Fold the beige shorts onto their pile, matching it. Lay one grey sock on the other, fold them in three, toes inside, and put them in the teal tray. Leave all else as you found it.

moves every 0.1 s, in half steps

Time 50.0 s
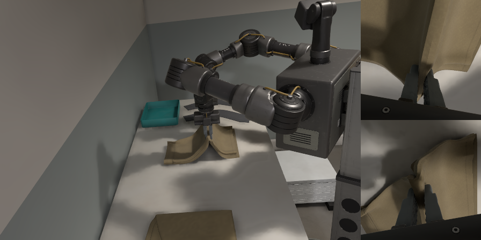C526 R510690641500600500600500496012e568603651 L508690592500600500600500495010e487595540

R500458500e502460492 L501460497
R501458502e501460490 L501458497
R501460502500502500500 L499460498
R501466502 L499466498
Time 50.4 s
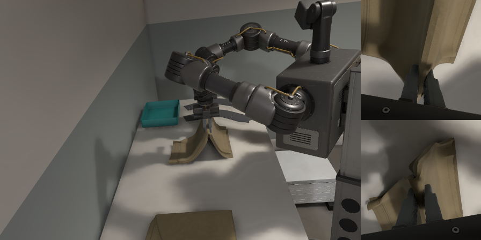C526 R510683641500600500600500495012e568595649 L508682591500600500600500495010e488589538

R499476503 L499474498
R501488502
R501494502 L501496497
hold
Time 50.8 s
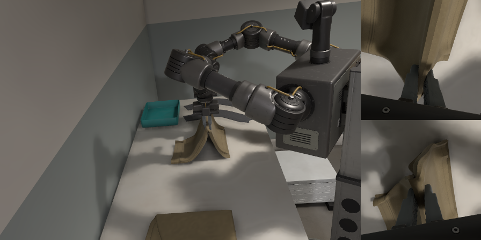C526 R510679641500600500600500495012e569593649 L508679591500600500600500495010e489586538

hold
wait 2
R501488502 L499488498
R501474502e499478491 L500474500
R501460502e503460485 L502460499
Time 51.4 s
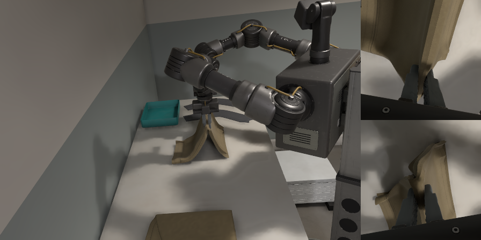C526 R510677641500600500600500495012e569591649 L507676592500600500600500495010e489585537

R500450500 L503450498
R500444500 L501446497
R501446502 L499446498
R501446502e504458479 L500446500e517458490
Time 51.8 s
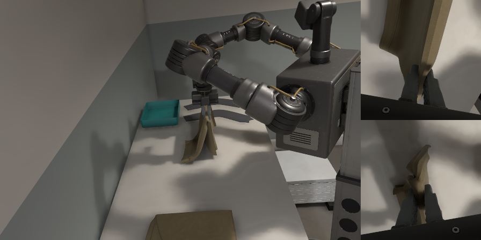C526 R510666641500600500600500495012e571583646 L508665591500600500600500495010e491578535

R501444502e506452474 L500446500e523450492
R501442502502500499500e506458474 L502444499e529446490
R502444499e503466477 L502444499e526454490
R500444500 L502444499
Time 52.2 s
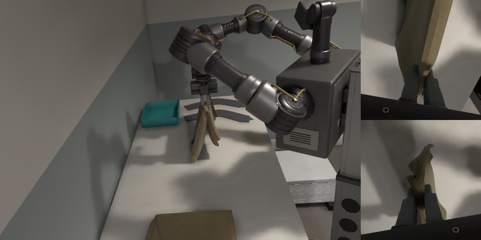C526 R510654641500600500600500495012e572574641 L508653591500600500600500495010e496567532

R501446502 L500446500
R501446502e503466473 L500446500
R500444500500500500494e505462465 L500444500e528458493
R501444497500500500495e503466466 L502446499e536454491
